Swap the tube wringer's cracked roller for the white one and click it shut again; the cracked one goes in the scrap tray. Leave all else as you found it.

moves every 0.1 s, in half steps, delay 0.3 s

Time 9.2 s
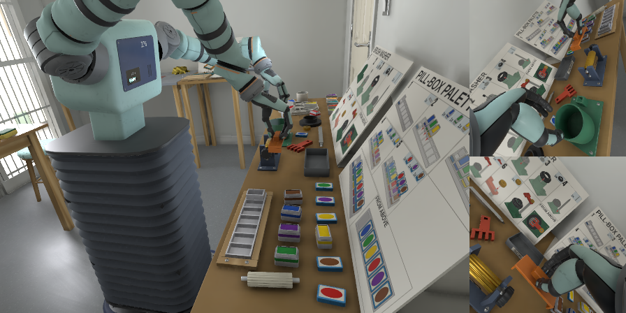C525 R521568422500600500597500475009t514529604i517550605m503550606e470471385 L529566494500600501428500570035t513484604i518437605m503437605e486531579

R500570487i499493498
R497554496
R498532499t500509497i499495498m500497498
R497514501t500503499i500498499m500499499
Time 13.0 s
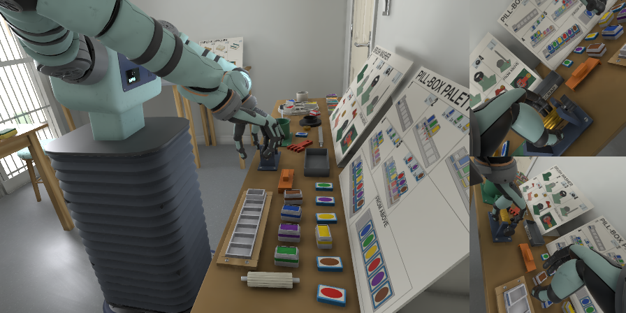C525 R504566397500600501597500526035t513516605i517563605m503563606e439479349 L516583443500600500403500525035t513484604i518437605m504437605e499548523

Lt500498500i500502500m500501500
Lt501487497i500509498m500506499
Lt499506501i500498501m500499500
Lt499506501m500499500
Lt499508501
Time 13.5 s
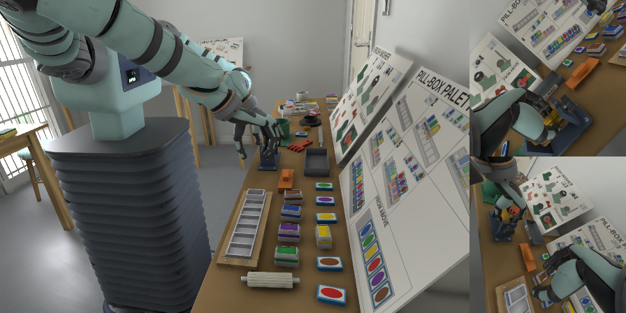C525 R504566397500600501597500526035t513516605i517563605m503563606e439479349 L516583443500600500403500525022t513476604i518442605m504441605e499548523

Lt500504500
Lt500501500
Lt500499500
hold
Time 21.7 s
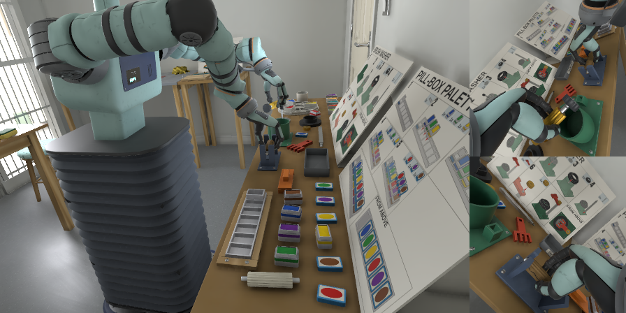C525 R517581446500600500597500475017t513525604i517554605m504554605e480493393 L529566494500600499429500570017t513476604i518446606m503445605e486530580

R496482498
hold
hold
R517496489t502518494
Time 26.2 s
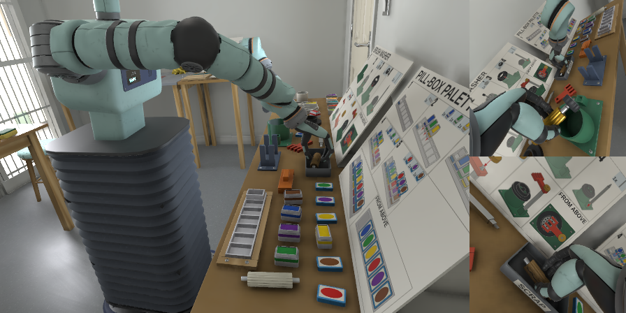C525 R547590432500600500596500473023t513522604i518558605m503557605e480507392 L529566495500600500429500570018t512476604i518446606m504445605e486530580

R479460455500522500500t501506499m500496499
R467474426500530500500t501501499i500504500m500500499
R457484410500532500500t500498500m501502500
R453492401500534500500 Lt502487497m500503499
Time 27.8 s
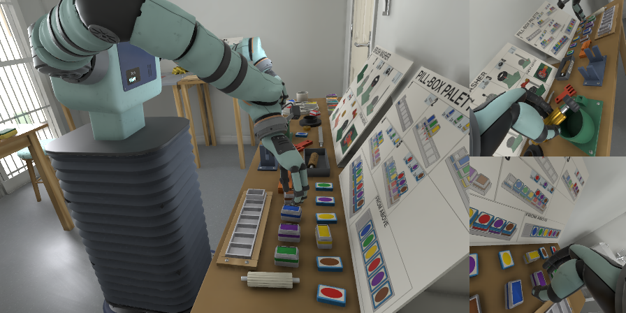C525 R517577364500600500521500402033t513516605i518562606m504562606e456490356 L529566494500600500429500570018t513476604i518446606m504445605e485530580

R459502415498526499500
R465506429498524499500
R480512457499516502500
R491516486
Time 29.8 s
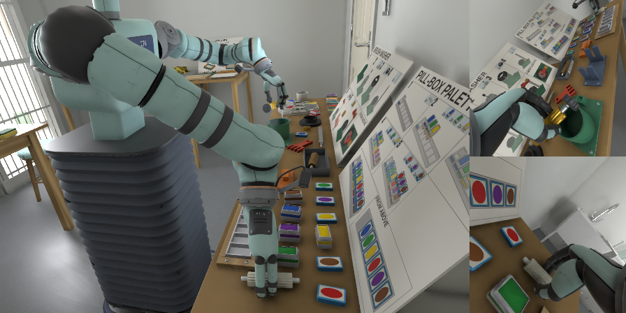C525 R503593335500600500484500401029t513519605i518560605m504561605e450501350 L529566494500600500429500570018t514476604i518446606m504445605e485530580

Rt500505500i500495500m500495500
Rt500505500i500495500m500494500
Rt500500499i500495500m500497500
Rt500505498i500497499m500498499
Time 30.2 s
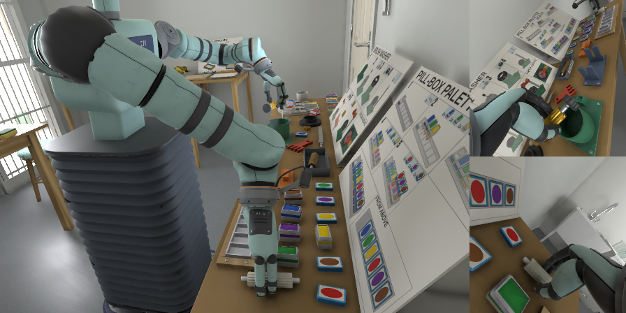C525 R503593335500600500484500401022t513522605i518557605m504557605e450501350 L529566494500600500429500570018t514476604i518446606m504445605e485530580

Rt501511497i500495498m500498498
Rt502516496i499493497m500497498
R497492501m500496498
R497484501i499492497 Lt501487496
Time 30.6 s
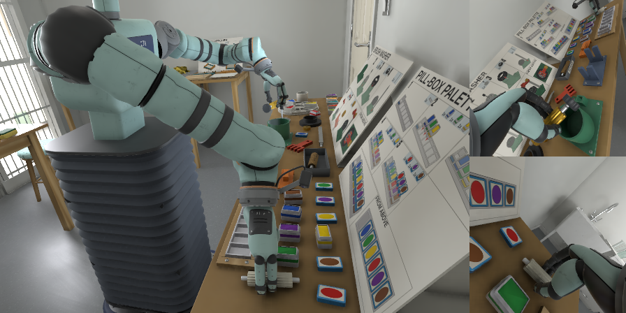C525 R503593335500600500484500401019t512522605i518553606m504554606e450501350 L529566494500600500429500570018t514476604i518446606m504445605e485530580

R497472501t501513496m500495498
R497456501
R498452499
R497460501
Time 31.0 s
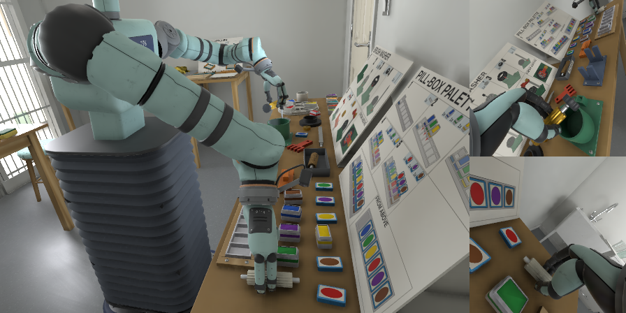C525 R503591335500600500484500401017t513525604i517554605m503555605e449499350 L529566494500600500429500570018t513476604i518446606m504445605e485530580

R499472502
hold
hold
hold
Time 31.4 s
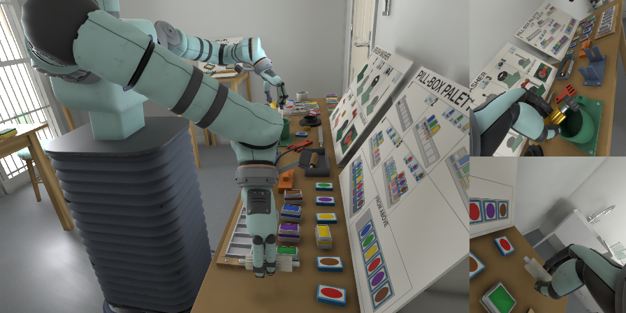C525 R503583335500600500484500401017t513525604i517554605m503555605e447495349 L529566494500600500429500570018t513476604i518446606m504445605e485530580

R497496501
hold
hold
R496496503
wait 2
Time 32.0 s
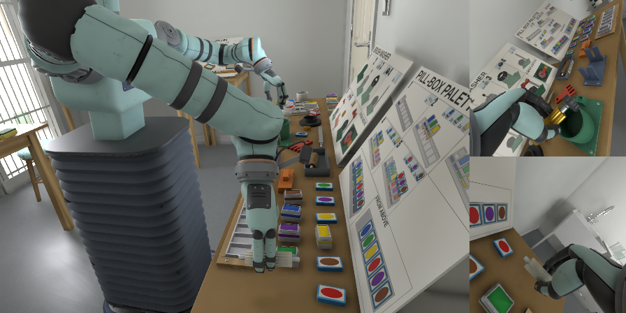C525 R503582335500600500484500401017t513525604i517554605m503555605e447494349 L529566494500600500429500570018t513476604i518446606m504445605e485530580

hold
R499478502500494500500
R500458509500488500500
R500444530500480500500t500513496
R502438551500470500500
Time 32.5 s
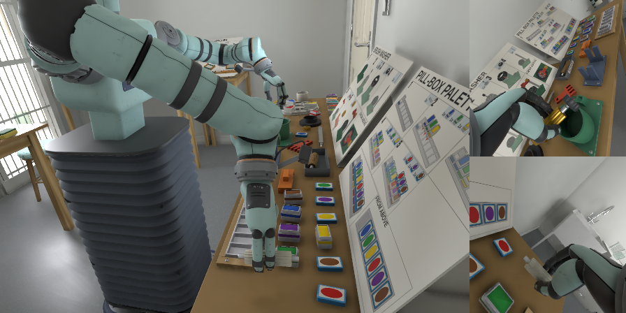C525 R503581335500600500484500401017t513525604i517554605m503555605e447494349 L529566494500600500429500570018t513476604i518446606m504445605e485530580

R505450575500466500500
R509470593500464500500
R511486599502464501500
R510494600502462501500
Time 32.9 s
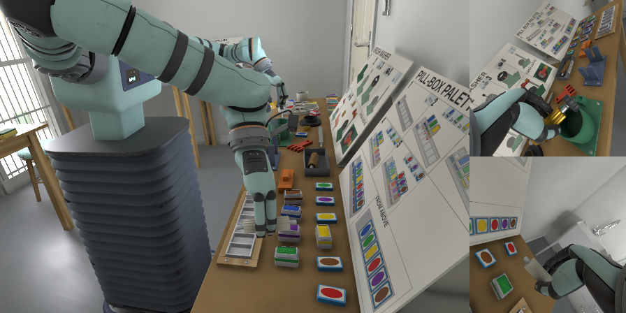C525 R504570343500600500503500400017t512525604i517554605m503555605e443486348 L529566494500600500429500570018t513476604i518446606m504445605e485530580

R509496602500460500500
R509496602500460500500
R510496600502458501500
R509498602502458501500
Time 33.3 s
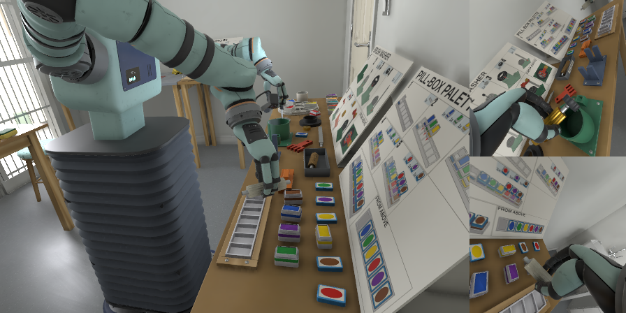C525 R507568365500600499531499405017t512525604i517554605m503555605e447483352 L529566494500600500429500570018t513476604i518446606m504445605e486530580

R508498600503458499500
R508496600503458499500
R510496600500458500500
R510498600500460500500
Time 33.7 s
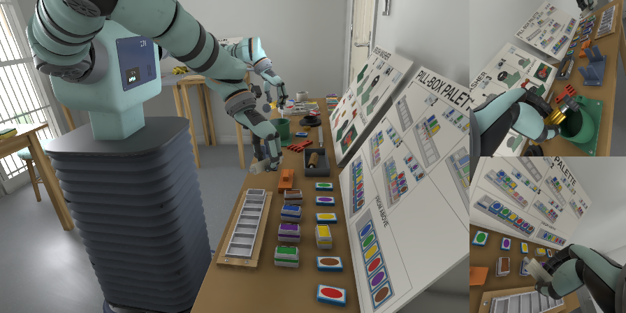C525 R509568388500600499560500420017t512525604i517554605m503555605e455482358 L529566494500600500429500570018t513476604i518446606m504445605e485530580

R508496600503462499500
R508496600503464499500
R508496600502468501500
R511496599500472500500
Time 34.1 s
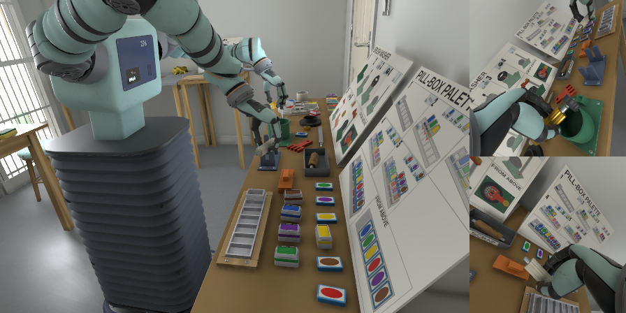C525 R513567413500600499584500445017t512525604i517554605m503555605e466482370 L529566495500600500429500570018t513476604i518446606m504445605e486530580

R509500598501476498500
R507502590503480499500
R506506566503482499500
R502510539501486498500
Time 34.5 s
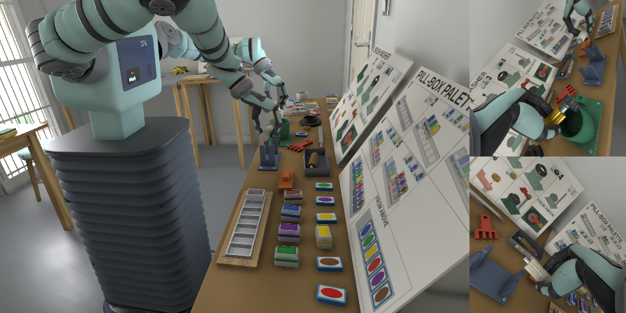C525 R515568433500600499593500463017t512525604i517554605m503555605e473483380 L529566495500600500429500570018t513476604i518446606m504445605e486530580

R499516515
R499518502503498499500
R498510499
R496500498
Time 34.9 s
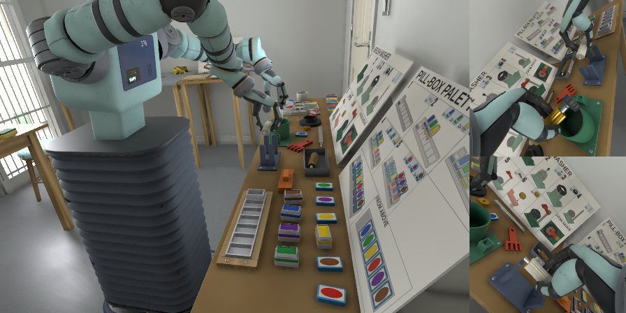C525 R516570446500600499597500475017t512525604i517554605m503555605e478486391 L529566495500600500429500570018t513476604i518446606m504445605e486530580

hold
hold
hold
hold
hold
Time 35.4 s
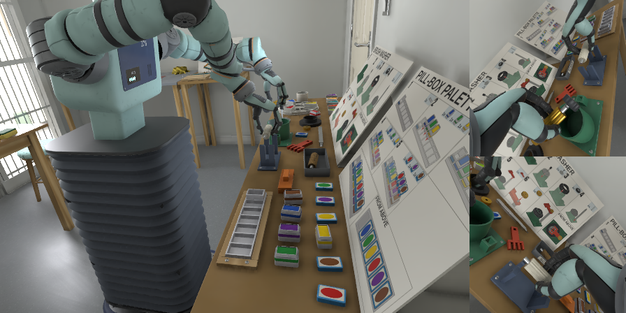C525 R516572447500600500597500475017t512525604i517554605m503555605e478488391 L529566495500600499429500570018t513476604i518446606m504445605e485530580

R497498496
R498498495
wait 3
R496502498505500498500
R497506496513502498500
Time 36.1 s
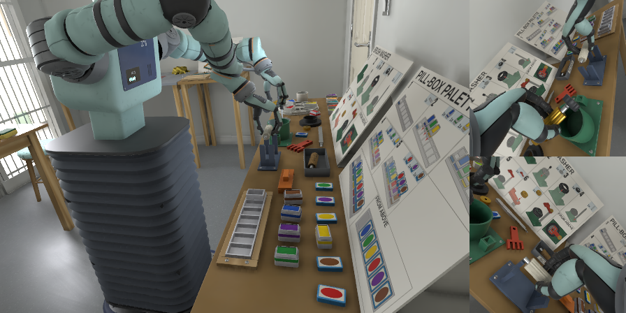C525 R517573446500600500597500475017t512525604i517554605m503555605e478488390 L529566495500600500429500570018t513476604i518446606m504445605e485530580

R498506495511502497500
R497504496
R498506499
R498506499
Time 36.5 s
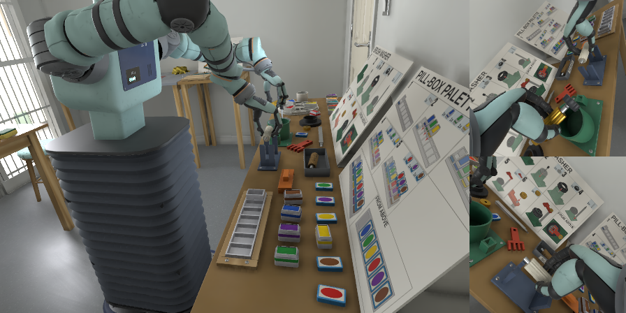C525 R517574446502600506597500474017t512525604i517554605m503555605e478491387 L529566495500600500429500570018t513476604i518446606m504445605e486530580

R496504498
R496500495
R496500498495500502500
R497502501489500503500
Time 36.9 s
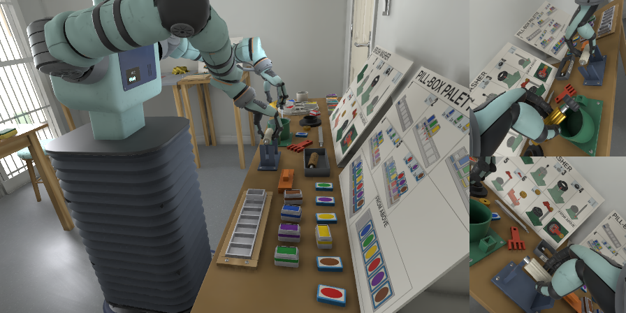C525 R517576446502600507597500474017t512525604i517554605m503555605e478492388 L529566495500600499429500570018t513476604i518446606m504445605e485530580

R497504501490500502500
R499504502495500502500 Lt501487496m500502499
R498508499497500501500
R496510498
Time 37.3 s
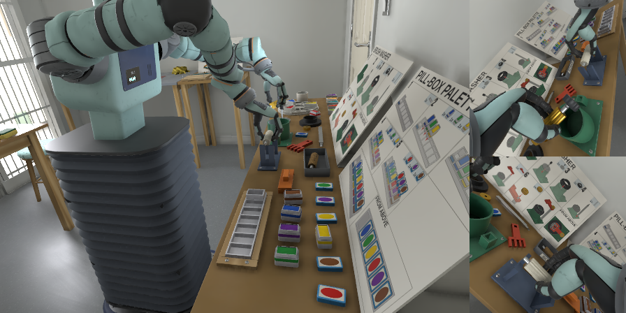C525 R517577446500600502597500474017t512525604i517554605m503555605e479491390 L529566495500600500429500570018t513476604i518446606m504445605e485530580

R498506499
R498500499
hold
hold
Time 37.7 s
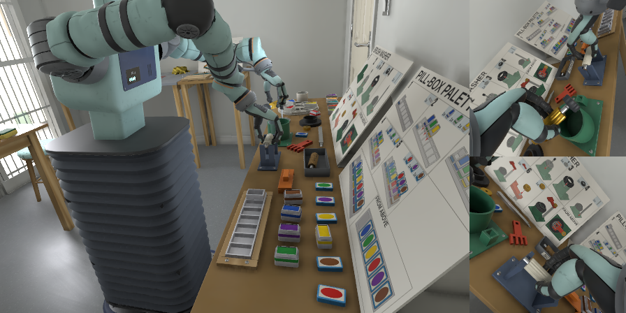C525 R517580446500600500597500474017t512525604i517554605m503555605e479493392 L529566495500600500429500570018t512476604i518446606m504445605e486530580

hold
R496504498t500518494i500489497m500494498
R496510498t501519494i500488497m500493498
R498516499t501519493i500488496
R498522499i500487496
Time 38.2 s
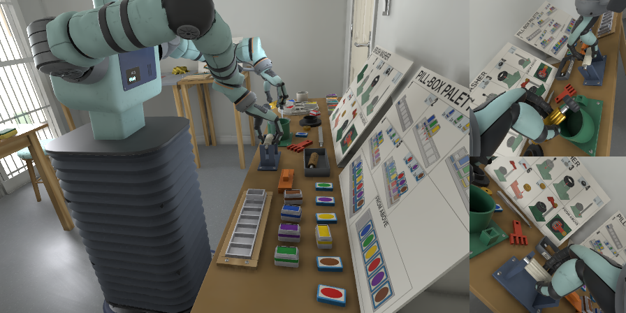C525 R517580446500600500597500474017t512525604i517554605m503555605e479493392 L529566495500600500429500570018t512476604i518446606m504445605e485530580

R496524498
R496524498
R496516498
R496508498t501514496i499491497m500494498
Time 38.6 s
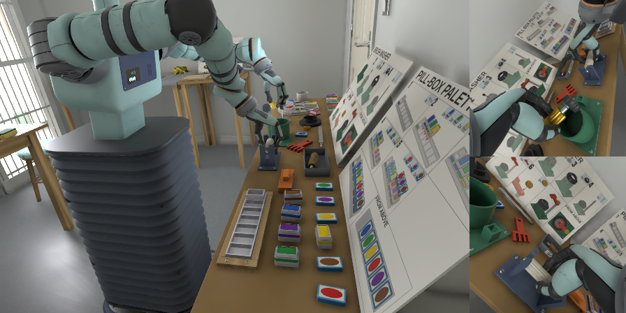C525 R517584446500600500597500474017t512525604i518554605m503555605e480496393 L529566495500600500429500570018t512476604i518446606m504445605e486530580

Rt500505499i500497499m500498499
Rt500499500i500501500m500501500
Rt500499500i500501500
Rt500498500i500502500m500502500
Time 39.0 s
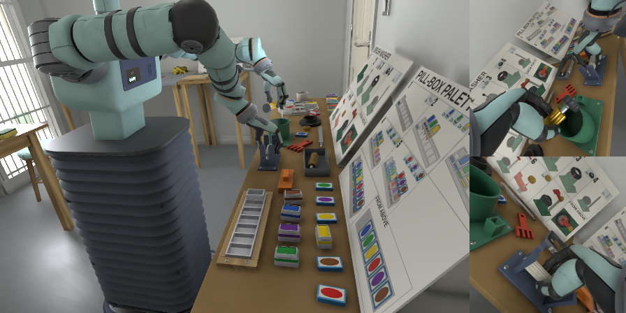C525 R517588446500600500597500474017t512525604i518554605m503555606e480499394 L529566495500600500429500570018t512476604i518446606m504445605e486530580

Rt500498500i500502500m500502500
R498498499t500495500i500504500m500505500
Rm500504500 Lt503487496i499510496
Rt501497500
hold
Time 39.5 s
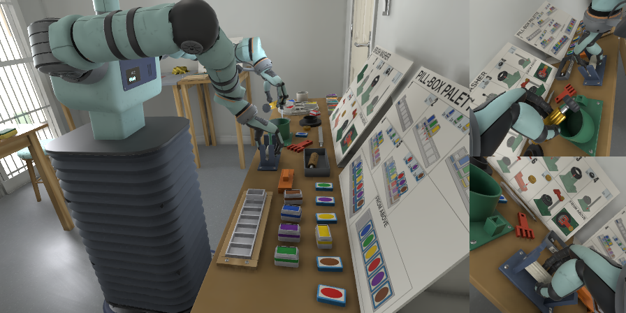C525 R517588446500600500597500474023t512522604i518557605m503558606e480499394 L529566495500600500429500570018t512476604i518446606m504445605e485530580

Ri499501500m501500500
hold
hold
hold
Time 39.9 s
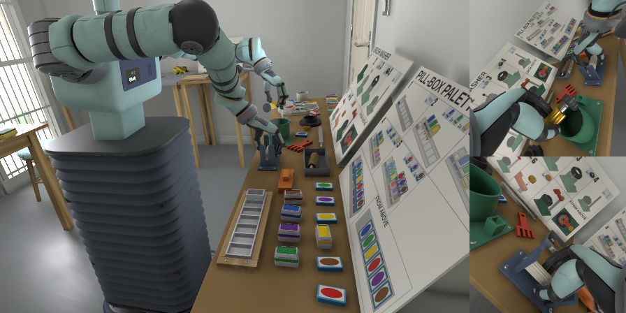C525 R517589446500600500597500474029t513519604i518560605m503561606e480500394 L529566495500600500429500570018t513476604i518446605m504445605e486530580

R498474499
R498452499 L496496495
R496432498500498500500 L492494480500496500500
R495420493500492500500 L488494459500492500500
R490428468500482500500e473452445 L481494433503484499500
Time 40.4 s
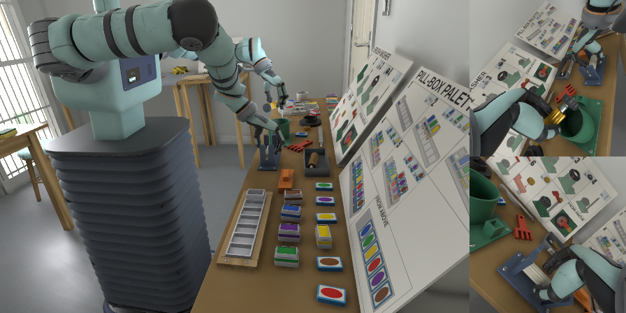C525 R517585446500600500597500474030t513518604i517561605m504561606e480498393 L529566495500600500429500570018t513476604i518446605m504445605e486530580

R484444440500474500500 L477496411503476499500
R478464414500470500500 L475496398500470500500
R475478398500468500500 L473494397498466499500
R470490394501468503500 L472494399501468498500
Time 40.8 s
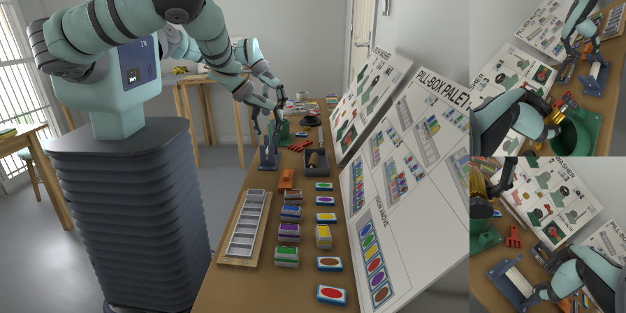C525 R515570441500600500599500484030t513518604i517561605m504561606e476487386 L526566484500600500422500563018t513476604i518446605m504445605e491533572

R468496393501468503500 L471494401501470498500e528516374
R472498395500470500500 L472498404498472499500e515516377
R474498400500474500500 L474504412498474499500
R478498423500482500500 L482512436500482500500t501488496
